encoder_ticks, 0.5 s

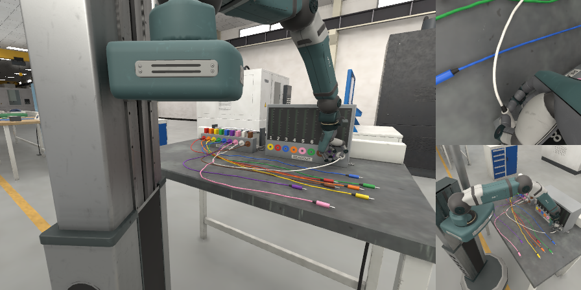R joints -42 74 65 23 -123, 586 425 44, 76 0 -66, -62 34 -71, 1, tips 19 35 107, 19 57 107, 6 45 62. Torso joints 820. Base. Camera 129 -393 260, -5 98 -20, 100 5 0
1570,2892,2788,2306,643,1,19,35,107,19,57,107,6,45,62,820,0,0,2048

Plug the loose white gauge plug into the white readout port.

1569,2906,2754,2328,644,0,21,60,89,25,35,89,6,45,62,820,0,0,2048
